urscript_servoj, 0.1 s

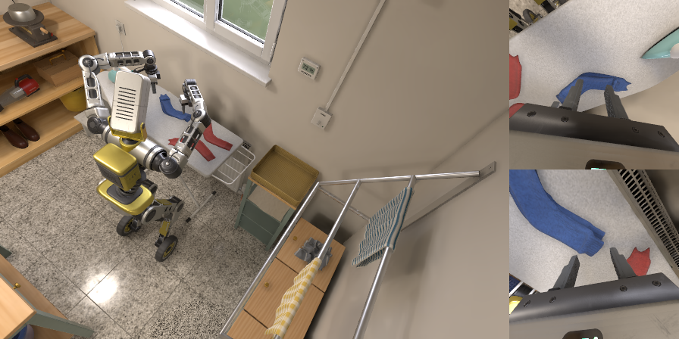R joints 109 -3 -109 53 -60 84 -4, 523 36 953, -2 6 -100, 82 -57 -5, 57. L joints -40 140 53 91 126 -90 -3, 449 233 1063, 1 0 -100, 67 74 1, 40. Torso joints 328. Base. Camera -514 -780 2195, 58 16 -80, 48 -86 18
servoj([1.8973, -0.0438, -1.9038, 0.9265, -1.0544, 1.4717, -0.0732]) # right
rq_move(123) # right
servoj([-0.6955, 2.4473, 0.9329, 1.5819, 2.1958, -1.5735, -0.0578]) # left
rq_move(162) # left
set_torso([0.328])
set_base([0.000, 0.000, 0.0000])

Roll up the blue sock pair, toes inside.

servoj([1.8876, -0.0461, -1.9212, 0.9290, -1.0481, 1.4473, 0.0719]) # right
rq_move(119) # right
set_base([0.000, 0.000, 0.0005])
